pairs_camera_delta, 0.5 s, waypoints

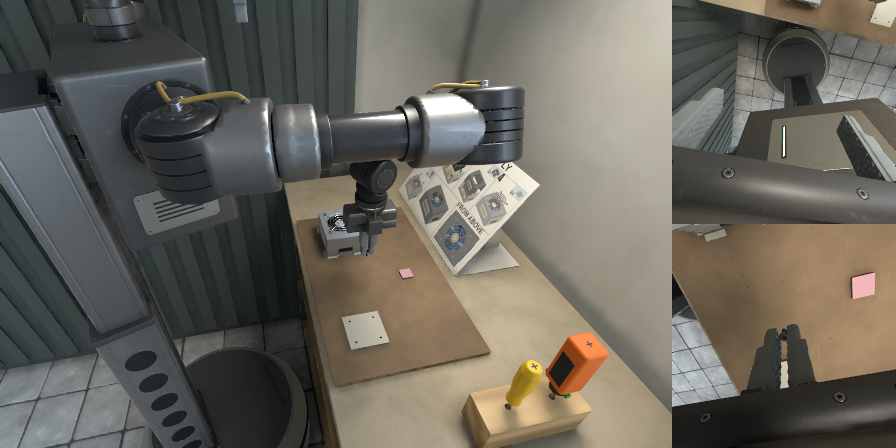R 73 58 864, -1 79 61, 98 -13 17, 8. L -177 -400 684, -1 78 62, 20 61 -77, 110. Base. Camera 703, 1 -79 -62

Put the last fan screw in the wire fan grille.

R: position x=-14 y=-65 z=+83 rotation rx=+0.0 ry=-0.1 rz=-0.8 grip=-3 | L: position x=+1 y=-1 z=+1 rotation rx=-0.1 ry=+0.0 rz=+0.0 | base forward=+0 left=+0 turn_left=+0.0
